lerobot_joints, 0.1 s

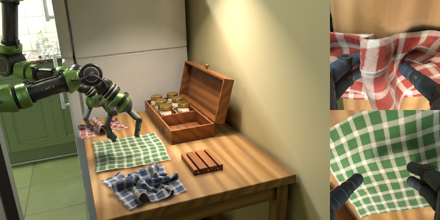R joints -12 -17 116 -17 -57 -156, 433 -178 78, 8 -1 -100, -99 14 -8, 63, tips 0 -41 145, 12 39 147, -12 39 147. L joints -33 -24 112 -28 -59 -132, 334 108 17, -1 0 -100, 99 12 -1, 47, tips 0 29 144, 12 -35 147, -12 -35 147. Torso joints 705. Base. Camera 423 -1239 522, 14 93 -33, 98 -17 -7
{"right_j1.pos": -11.7, "right_j2.pos": -17.0, "right_j3.pos": 116.2, "right_j4.pos": -16.6, "right_j5.pos": -57.3, "right_j6.pos": -156.4, "right_grip.pos": 50, "right_thumb_x.pos": 0.0, "right_thumb_y.pos": -40.7, "right_thumb_z.pos": 145.5, "right_index_x.pos": 11.5, "right_index_y.pos": 39.1, "right_index_z.pos": 146.8, "right_middle_x.pos": -11.5, "right_middle_y.pos": 39.1, "right_middle_z.pos": 146.6, "left_j1.pos": -33.1, "left_j2.pos": -24.2, "left_j3.pos": 112.3, "left_j4.pos": -28.5, "left_j5.pos": -59.3, "left_j6.pos": -131.6, "left_grip.pos": 37, "left_thumb_x.pos": 0.0, "left_thumb_y.pos": 29.2, "left_thumb_z.pos": 144.5, "left_index_x.pos": 11.5, "left_index_y.pos": -34.6, "left_index_z.pos": 146.6, "left_middle_x.pos": -11.5, "left_middle_y.pos": -34.9, "left_middle_z.pos": 146.6, "t1.pos": 705.3, "forward.pos": 0.0, "left.pos": 0.0, "turn_left.pos": 0.0}

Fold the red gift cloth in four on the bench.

{"right_j1.pos": -11.7, "right_j2.pos": -16.9, "right_j3.pos": 116.2, "right_j4.pos": -16.6, "right_j5.pos": -57.3, "right_j6.pos": -156.4, "right_grip.pos": 50, "right_thumb_x.pos": 0.0, "right_thumb_y.pos": -40.5, "right_thumb_z.pos": 145.5, "right_index_x.pos": 11.5, "right_index_y.pos": 39.1, "right_index_z.pos": 146.8, "right_middle_x.pos": -11.5, "right_middle_y.pos": 39.1, "right_middle_z.pos": 146.7, "left_j1.pos": -32.9, "left_j2.pos": -24.1, "left_j3.pos": 111.9, "left_j4.pos": -28.6, "left_j5.pos": -58.9, "left_j6.pos": -131.5, "left_grip.pos": 21, "left_thumb_x.pos": 0.0, "left_thumb_y.pos": 22.1, "left_thumb_z.pos": 142.3, "left_index_x.pos": 11.5, "left_index_y.pos": -21.6, "left_index_z.pos": 144.5, "left_middle_x.pos": -11.5, "left_middle_y.pos": -21.5, "left_middle_z.pos": 144.5, "t1.pos": 705.1, "forward.pos": 0.0, "left.pos": 0.0, "turn_left.pos": 0.0}
